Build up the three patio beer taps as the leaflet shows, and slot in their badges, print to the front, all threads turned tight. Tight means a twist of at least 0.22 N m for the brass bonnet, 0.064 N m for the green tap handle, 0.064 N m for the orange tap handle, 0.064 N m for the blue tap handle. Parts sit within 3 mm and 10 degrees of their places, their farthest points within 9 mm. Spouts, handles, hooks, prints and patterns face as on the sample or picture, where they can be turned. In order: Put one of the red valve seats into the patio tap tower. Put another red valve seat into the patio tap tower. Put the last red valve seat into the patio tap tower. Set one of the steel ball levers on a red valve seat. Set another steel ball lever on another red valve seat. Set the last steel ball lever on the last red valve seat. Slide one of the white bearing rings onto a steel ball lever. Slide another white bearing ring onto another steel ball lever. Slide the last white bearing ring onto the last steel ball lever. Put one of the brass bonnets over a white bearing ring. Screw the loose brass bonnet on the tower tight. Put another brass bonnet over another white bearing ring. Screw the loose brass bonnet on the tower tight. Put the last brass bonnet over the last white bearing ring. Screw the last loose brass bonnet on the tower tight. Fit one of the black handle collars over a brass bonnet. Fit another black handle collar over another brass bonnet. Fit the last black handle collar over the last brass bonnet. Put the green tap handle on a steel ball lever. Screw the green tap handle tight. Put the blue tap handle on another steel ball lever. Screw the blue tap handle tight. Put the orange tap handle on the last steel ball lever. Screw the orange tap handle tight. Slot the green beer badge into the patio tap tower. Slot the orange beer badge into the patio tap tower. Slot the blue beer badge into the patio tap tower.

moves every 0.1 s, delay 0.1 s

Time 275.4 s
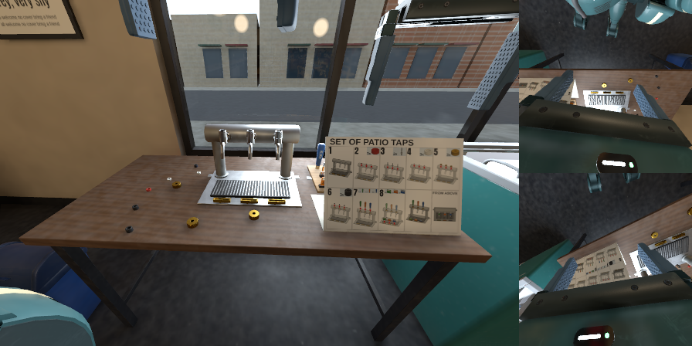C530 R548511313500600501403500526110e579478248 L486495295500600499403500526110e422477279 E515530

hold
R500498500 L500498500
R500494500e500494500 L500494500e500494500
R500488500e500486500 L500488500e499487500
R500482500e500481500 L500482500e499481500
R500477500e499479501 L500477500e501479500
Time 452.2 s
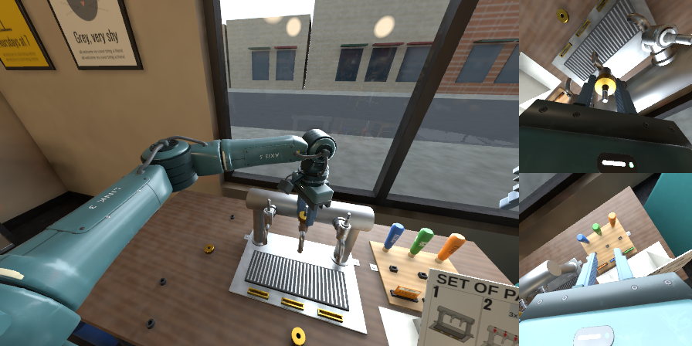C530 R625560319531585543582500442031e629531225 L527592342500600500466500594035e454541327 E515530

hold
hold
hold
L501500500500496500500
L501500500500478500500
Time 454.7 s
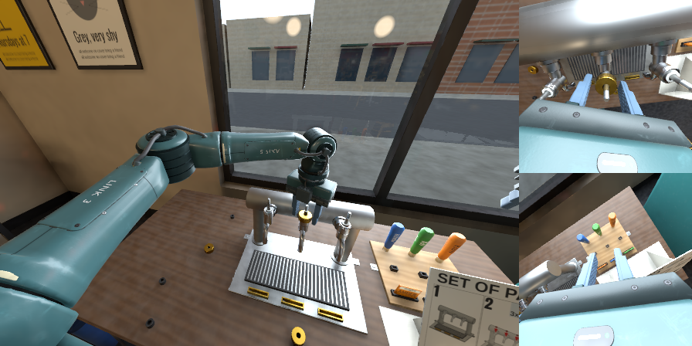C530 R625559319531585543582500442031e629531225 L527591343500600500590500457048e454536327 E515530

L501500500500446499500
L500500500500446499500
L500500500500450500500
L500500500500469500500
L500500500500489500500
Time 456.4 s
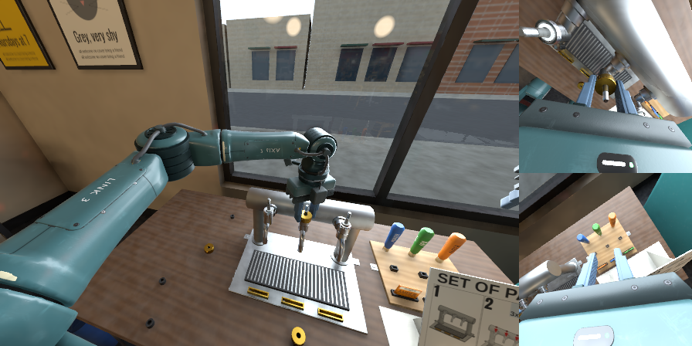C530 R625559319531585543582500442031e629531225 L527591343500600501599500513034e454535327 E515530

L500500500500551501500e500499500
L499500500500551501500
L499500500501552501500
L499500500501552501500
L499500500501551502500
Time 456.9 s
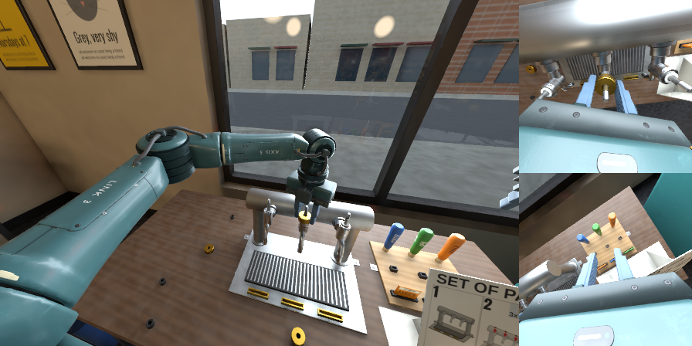C530 R625560319531585543582500442031e629531225 L527592343501600500568500427034e454537327 E515530

L499500500501551502500
L499500500501552501500
L498500501501552501500
L498500501501551501500
L498500501501551501500
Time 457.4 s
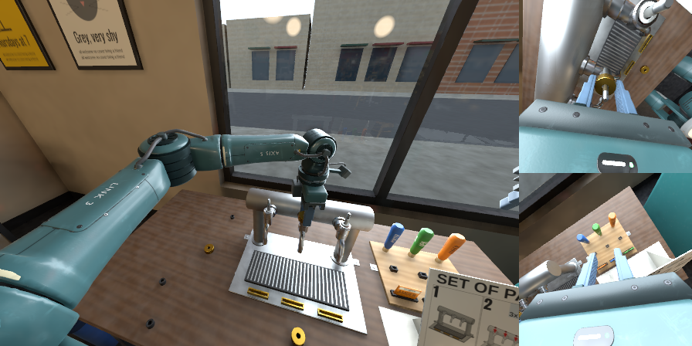C530 R625560319531585543582500442031e629531225 L527592342500600500479500402034e454538327 E515530

L499500501501551501500
L499500502501551501500
L499500502501552501500
L499500502501552501500
L499500502501551501500
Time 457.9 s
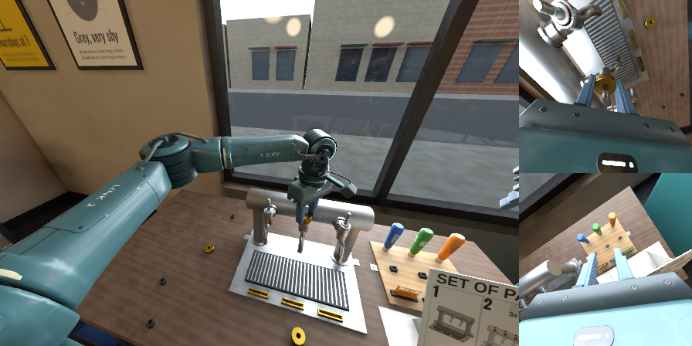C530 R625560319531585543582500442031e629531225 L527592342500600500408500461034e454539327 E515530

L499500502501551501500
L499500502501551501500
L500500502501551501500
L500500502502552501500
L500501502502552501500
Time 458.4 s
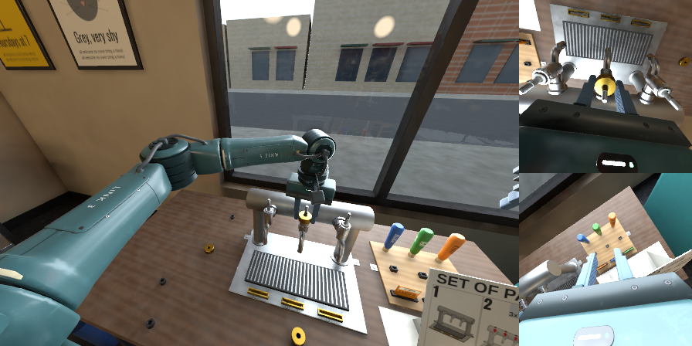C530 R625560319531585543582500442031e629531225 L527592342500600500415500552035e454540327 E515530

L499501501501541501500
L499500500500521501500
hold
hold
L499500501500500500519
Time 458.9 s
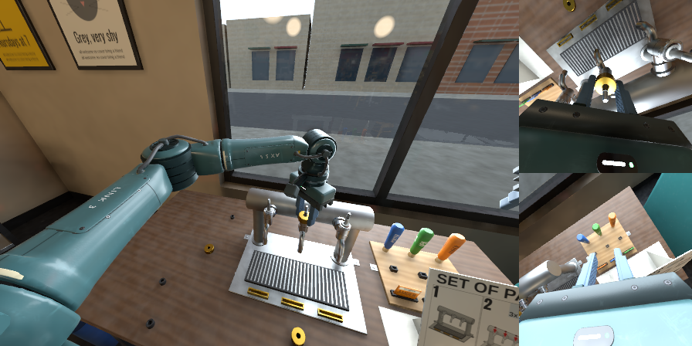C530 R625560319531585543582500442031e629531225 L527592342500600500447500585035e454541327 E515530

hold
hold
hold
hold
hold
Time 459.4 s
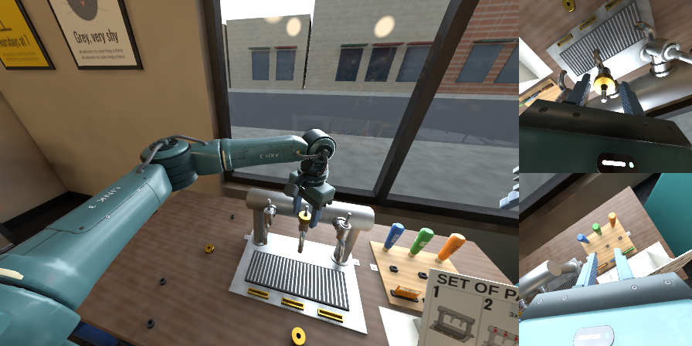C530 R625560319531585543582500442031e629531225 L527592343500600500447500585054e454541327 E515530

L501494500
L501486500
L500477500
L499471500500500500515
L497467500500498500500
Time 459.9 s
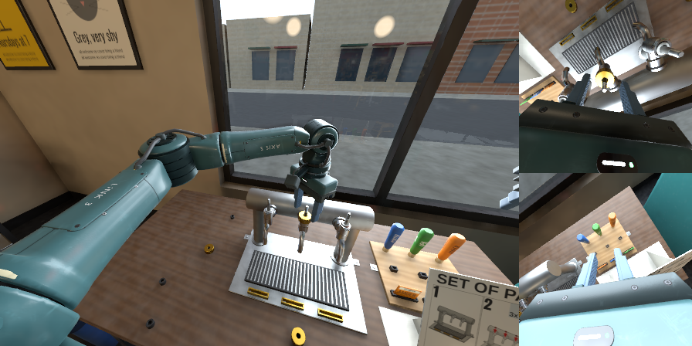C530 R625560319531585543582500442031e629531225 L527583343500600500447500585058e454536327 E515530

L493467500500494500500
L483471500500491500500
L471478502500489500500
L458489504500487500500
L451499506500485500500
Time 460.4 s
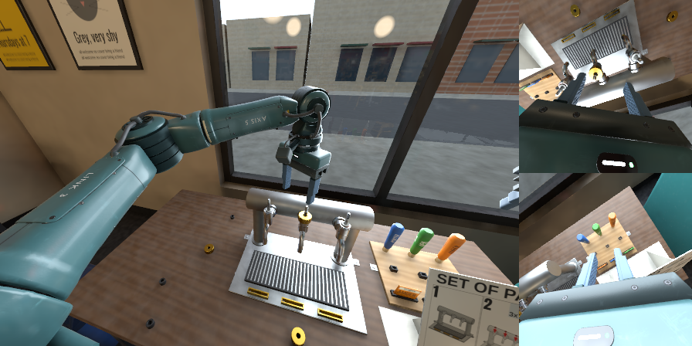C530 R625560319531585543582500442031e629531225 L515570343500600501433499575069e443530327 E515530

L448508507500483500500e449503497
L449515508499482500500
L451520510499481500500
L454525511500481500500
L456528512500482500500
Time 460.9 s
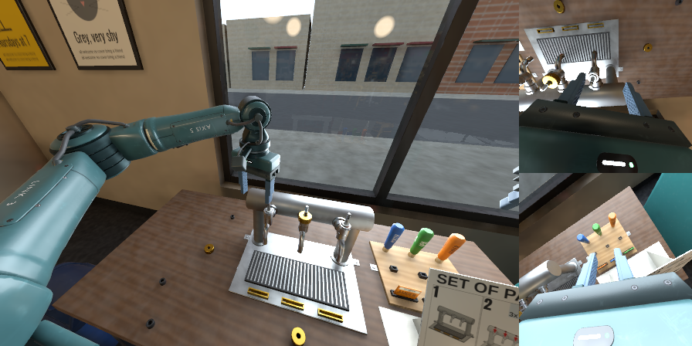C530 R625560319531585543582500442031e629531225 L488578348500600501412500548069e418535324 E515530

L458530513500482500500
L461533513500481500500
L464535513500481500500
L465537514500481500500
L466538515500481500500
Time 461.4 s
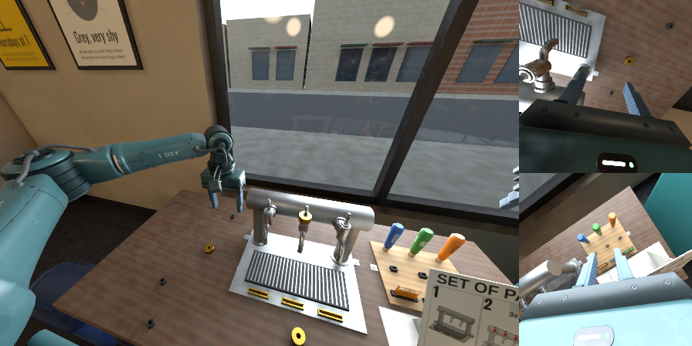C530 R625560319531585543582500442031e629531225 L467596355500600501401500515069e402544317 E515530

L469540515500482500500
L471543515500482500500e490512493
L473545514500482500500
L475546514500483500500
L479548513500484500500
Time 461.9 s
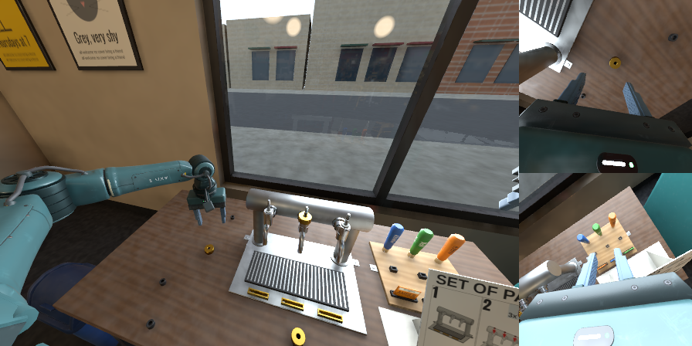C530 R625561319531585543582500442031e629531225 L452621363500600500402500481069e397553313 E515530

L483548512501484500500
L488547508501486500500
L492543505500488500500
L496532503500493499500
L499519501
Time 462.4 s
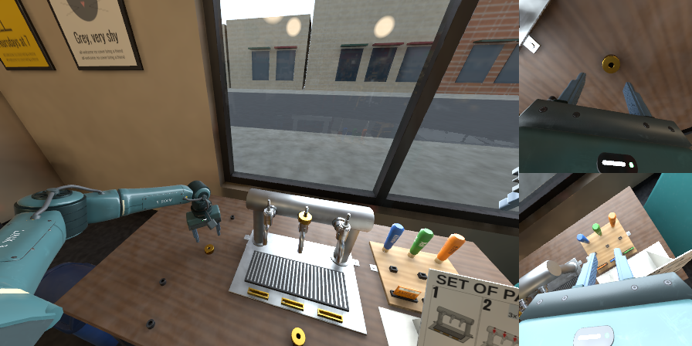C530 R625561319531585543582500442031e629531225 L445644367500600500409500458069e400562314 E515530

L500508500501500500500
hold
hold
hold
hold
L501500495500500500484
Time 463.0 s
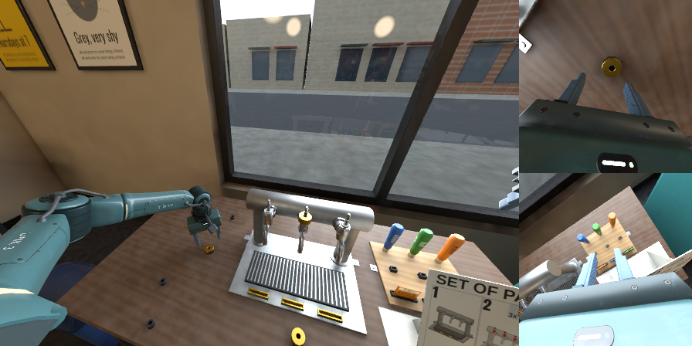C530 R625561319531585543582500442031e629531225 L445646367500600501409500458069e400563314 E515530

L502501489
L502502486
L502502488
L501506493
L500511497
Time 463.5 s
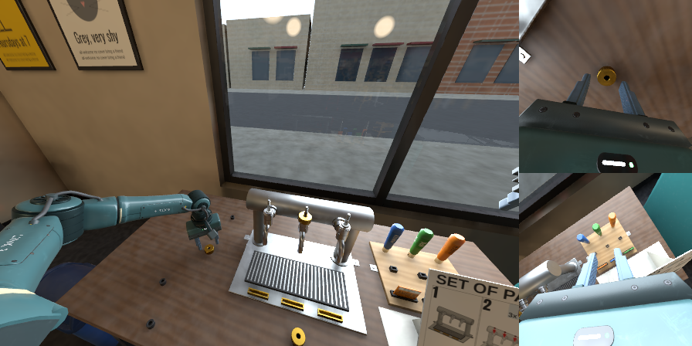C530 R625561319531585543582500442031e629531225 L446647361500600501409500458053e398563312 E515530

L500512499
L500509500
L500508501
L500507500
L500505500
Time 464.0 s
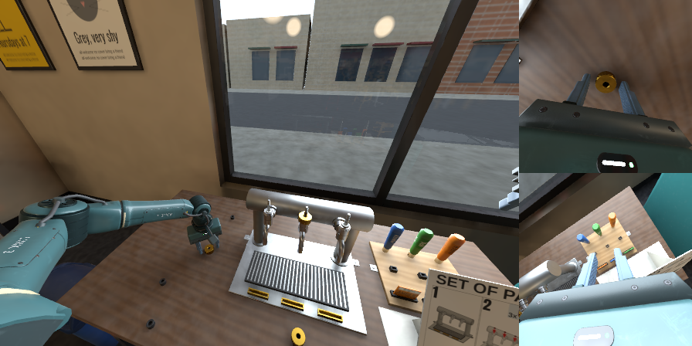C530 R625561319531585543582500442031e629531225 L446653361500600501409500458053e399565312 E515530

hold
hold
L500500500500500500472
hold
hold
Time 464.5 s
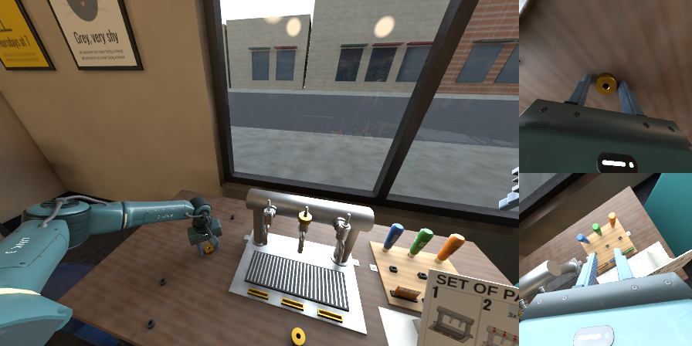C530 R625561319531585543582500442031e629531225 L446653361500600501409500458041e399566312 E515530

hold
hold
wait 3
L500493500
L500485500500499500500
L503473500500494500500
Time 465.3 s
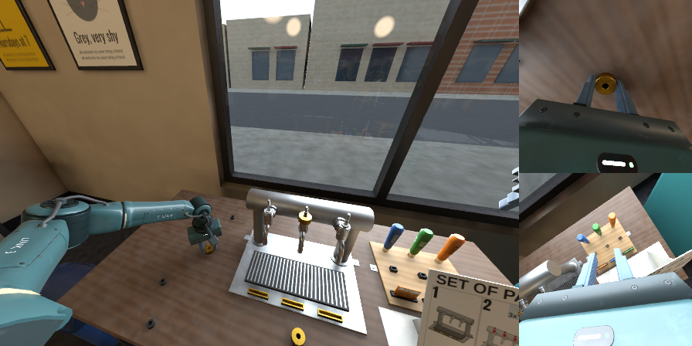C530 R625561319531585543582500442031e629531225 L446651361500600501409500458035e398564312 E515530

L507462499500489500500e494482501
L510454499500485500500
L513451498499483499500
L515451498499482499500
L516453498500482500500
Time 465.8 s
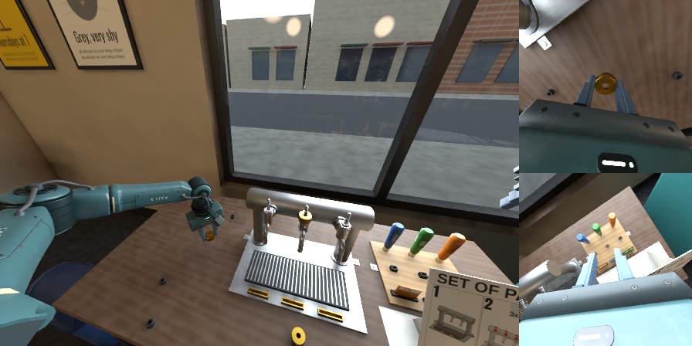C530 R625560319531585543582500442031e629531225 L451628361500600501422501437035e396554313 E515530

L517455497500482500500
L517457496499481500500
L518458496499481500500
L519459496500482500500
L519460495500482499500e510483506
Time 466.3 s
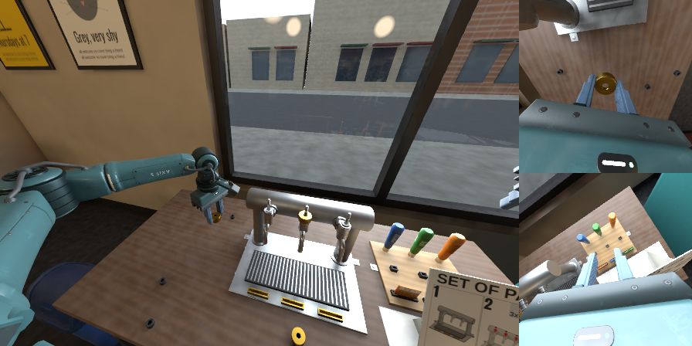C530 R625560319531585543582500442031e629531225 L461604359500600500448500414035e400547316 E515530

L520461495500481499500e512482507
L522462495500481500500e515483508
L525463494500482500500
L527464492500482500500
L530465491500481499500
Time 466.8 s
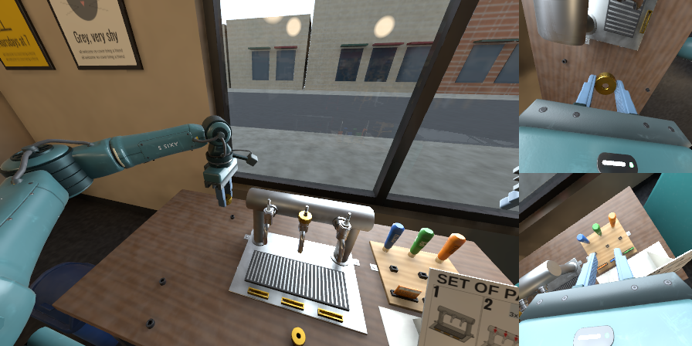C530 R625560319531585543582500442031e629531225 L473583356500600501480501402035e409538320 E515530

L535469491500481499500
L539474491500482500500
L543483490500483500500
L543493490500484499500
L535505492500487499500
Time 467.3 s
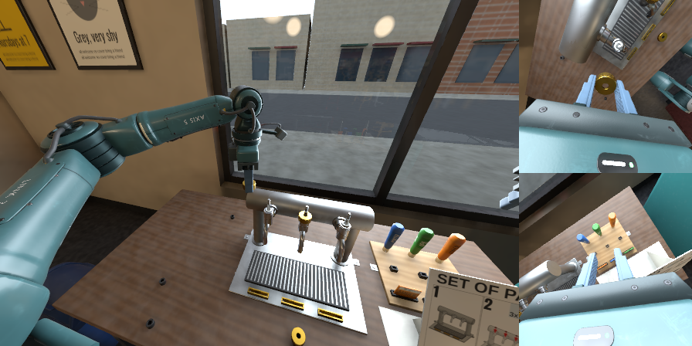C530 R625560319531585543582500442031e629531225 L493570351499600501514501401035e426531325 E515530

L524513495500490499500
L511516498
L503514500500498500500
L500508500
hold
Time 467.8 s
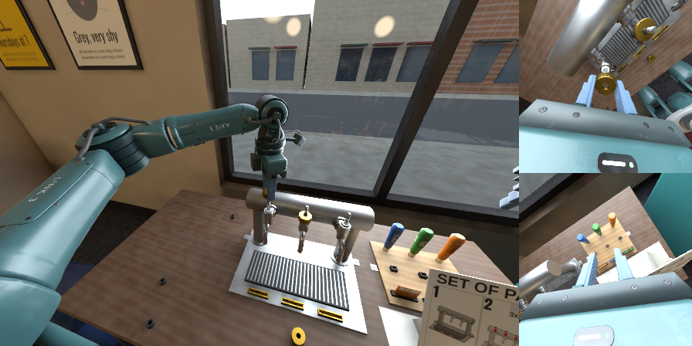C530 R625560319531585543582500442031e629531225 L502576349500600501526501403035e431533327 E515530

L500500500
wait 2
L501501500
L501502501
L501504501e501498500
L500507500
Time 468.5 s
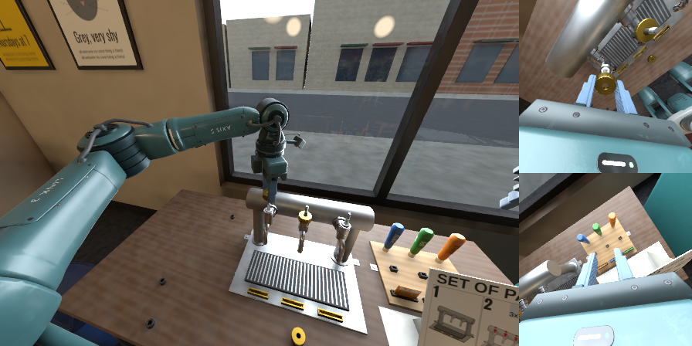C530 R625560319531585543582500442031e629531225 L502577349500600501526501403035e432533327 E515530

L500509499
L500512500
L500513500
L500513500
L500513500
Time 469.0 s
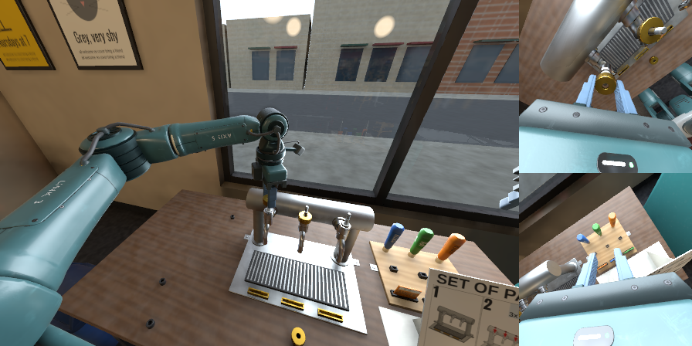C530 R625560319531585543582500442031e629531225 L502583349500600501526501403035e431536327 E515530

L500513500
L500513500
L500512500
L500510500
L500507500
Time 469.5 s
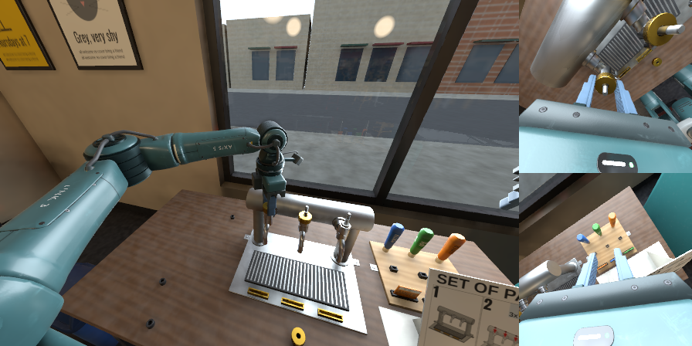C530 R625560319531585543582500442031e629531225 L502590349500600501526501403035e431539327 E515530

hold
L500503500
hold
hold
L500503500500521500500
L500503500500542500500
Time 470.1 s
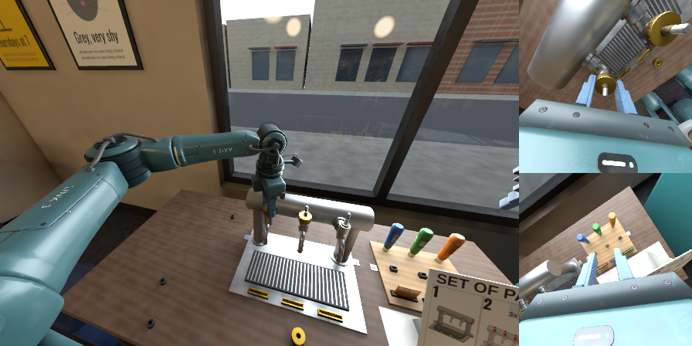C530 R625560319531585543582500442031e629531225 L502591349500600501515501401035e430540327 E515530

L500503501500550501500
L500503501500550501500
L500503501500550501500
L500503501501550501500
L501503501501550501500
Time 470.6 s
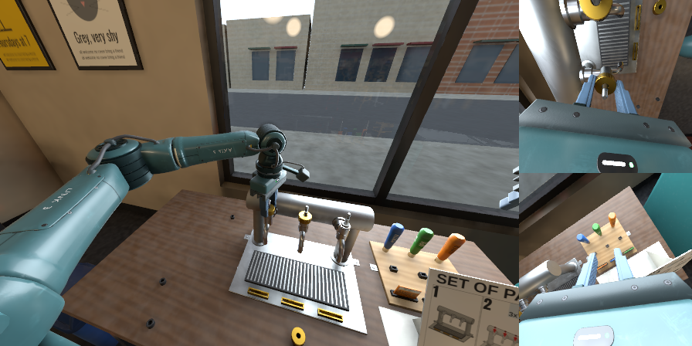C530 R625560319531585543582500442031e629531225 L502591349500600501430501428035e430541327 E515530

L501503501500551501500
L501502501500551501500
L501502501500550501500
L501502501501550501500
L501502501501551501500
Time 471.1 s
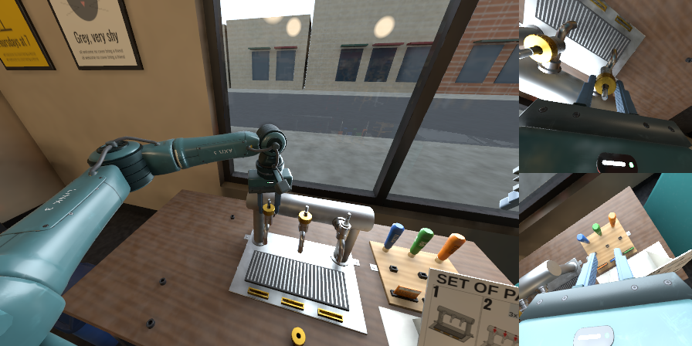C530 R625560319531585543582500442031e629531225 L502591349500600501401500512035e431542328 E515530

L501502501500551501500
L501502500500550501500
L501502500501550501500e501497500
L501502500501548501500
L501502500501531501500
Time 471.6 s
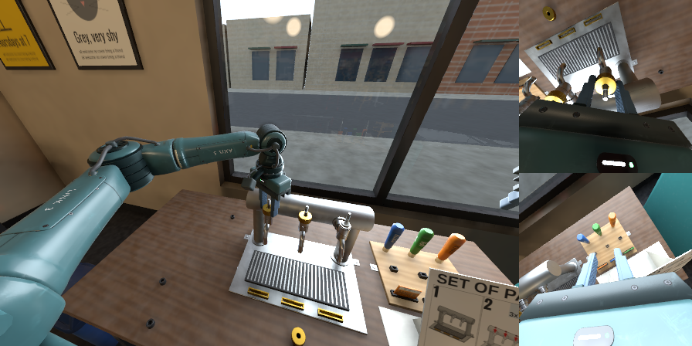C530 R625560319531585543582500442031e629531225 L502591349500600500449500586035e431541327 E515530

hold
hold
hold
L501502500500500500513
hold
hold
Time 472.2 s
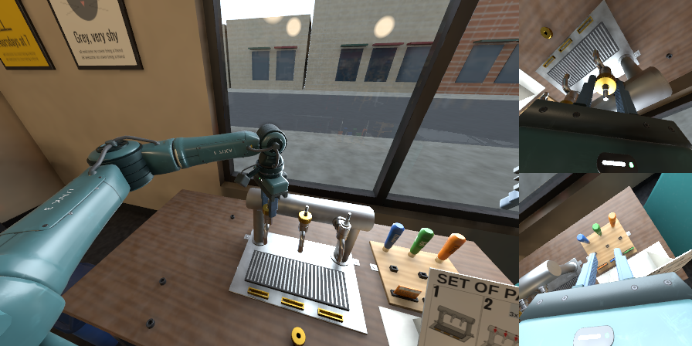C530 R625560319531585543582500442031e629531225 L502591349500600500458500591041e431542327 E515530

hold
L500499500500489500500
L500499500500468500500
L500500500500453499500
L500500500500449499500
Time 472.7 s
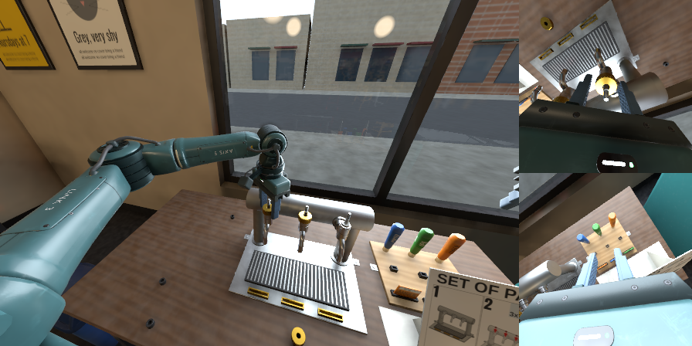C530 R625560319531585543582500442031e629531225 L502591349500600501432499573048e431542327 E515530

L500500500500448499500
L500500500499448499500
L500500500499448499500
L500500500500448499500
L500500500500448499500e500497500
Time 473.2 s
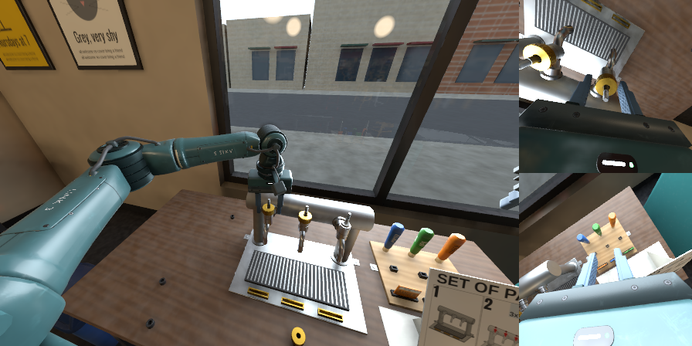C530 R625560319531585543582500442031e629531225 L502591349500600500401500486048e431542327 E515530

L500500500500447499500
L500500500499447499500
L500501500499448499500
L500500500500448499500
L499500500500448500500e501496500
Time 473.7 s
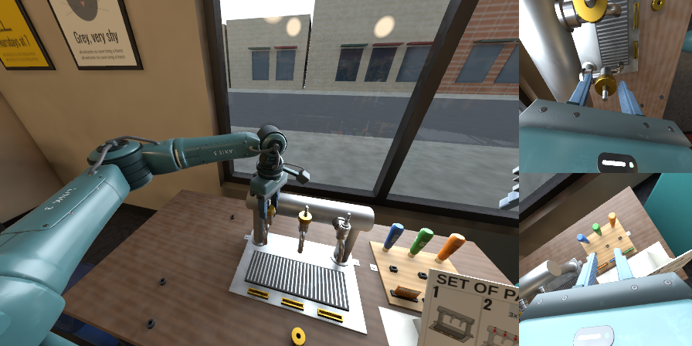C530 R625560319531585543582500442031e629531225 L502591349500600500456500410048e431541327 E515530

L499500500500448499500
L500500500500448499500
L500500500500448499500
L500500500499448499500
L500500500499448499500e501497500
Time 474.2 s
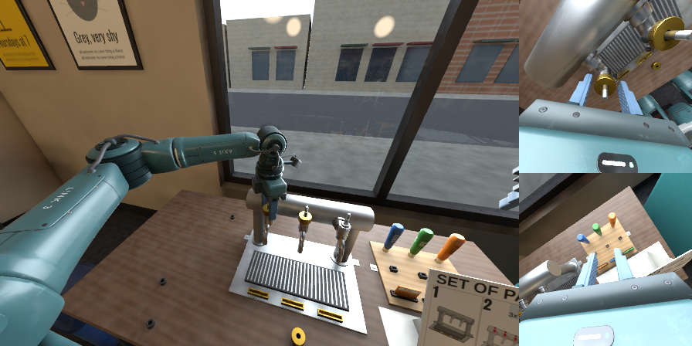C530 R625560319531585543582500442031e629531225 L502592349500600501549501413048e430540327 E515530

L500500501500447499500
L500500500500448500500
L500500500500448499500
L500500500500448499500
L499500500500448499500e499494499
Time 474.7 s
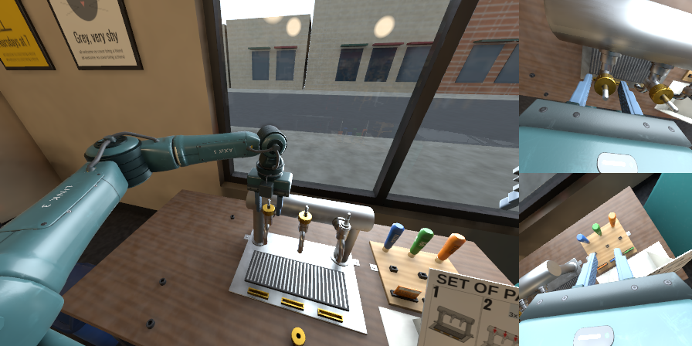C530 R625560319531585543582500442031e629531225 L502591349500600501600500492048e430539327 E515530

L500500500499448499500
L500500500499448499500
L500500500499448499500
L500500500500447500500
L500500500500459500500
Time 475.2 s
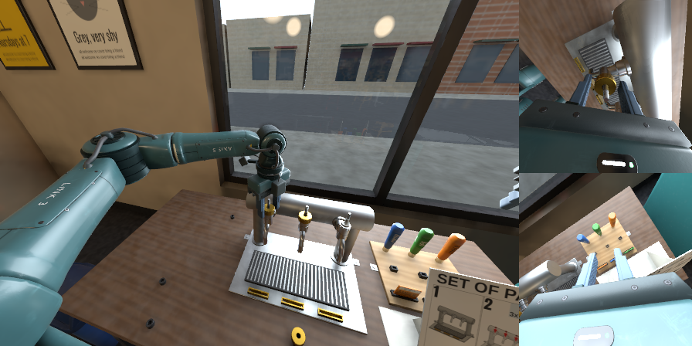C530 R625560319531585543582500442031e629531225 L502591349500600500563499578048e431537327 E515530

L500500500500480500500
hold
hold
hold
L500500500500500500477
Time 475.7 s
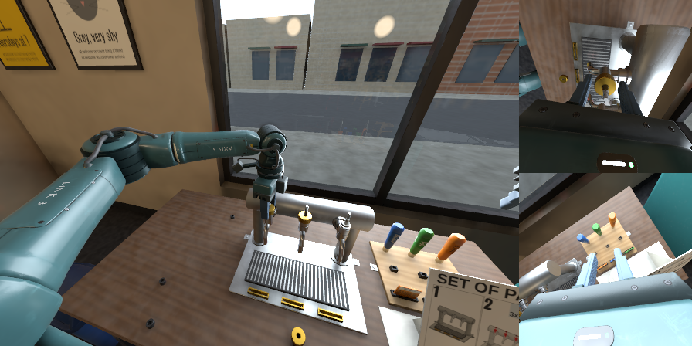C530 R625560319531585543582500442031e629531225 L502591349500600501539499592048e431537327 E515530

hold
hold
hold
hold
hold
L500500500500512500500
